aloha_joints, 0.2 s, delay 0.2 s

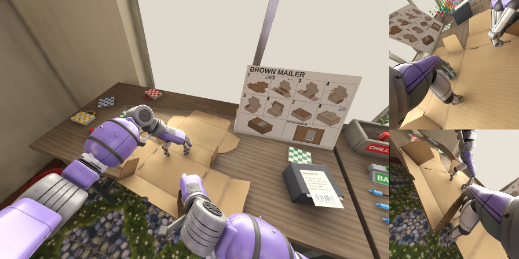R joints 36 20 -62 126 -17 -87 54, 364 18 22, 14 2 -99, 98 17 14, 36, tips 15 12 112, 15 82 113, 6 44 74, -10 40 66. L joints 67 21 -40 70 71 -75 -57, 541 66 17, -1 -1 -100, -15 99 0, 55, tips 15 -10 124, 21 -81 125, 4 -80 125, -13 -82 122. Torso joints 444. Base. Head -1 45. Camera 160 -1 531, 71 -1 -70, -1 -100 0
[1.173, 0.368, -0.707, 1.229, 1.246, -1.304, -0.999, 0.57, 0.015, -0.010, 0.124, 0.021, -0.081, 0.125, 0.004, -0.080, 0.125, -0.013, -0.082, 0.122, 0.635, 0.352, -1.082, 2.199, -0.291, -1.516, 0.944, 0.38, 0.015, 0.012, 0.112, 0.015, 0.082, 0.113, 0.006, 0.044, 0.074, -0.010, 0.040, 0.066, 0.444, 0.000, 0.000, 0.000, -0.010, 0.783]

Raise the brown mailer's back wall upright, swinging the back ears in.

[1.165, 0.370, -0.726, 1.191, 1.268, -1.272, -1.030, 0.57, 0.015, -0.013, 0.125, 0.021, -0.083, 0.126, 0.004, -0.084, 0.126, -0.013, -0.082, 0.122, 0.710, 0.332, -1.039, 2.291, -0.209, -1.650, 0.889, 0.38, 0.015, 0.011, 0.112, 0.015, 0.082, 0.113, 0.006, 0.044, 0.074, -0.010, 0.040, 0.067, 0.443, 0.000, 0.000, 0.000, -0.010, 0.783]
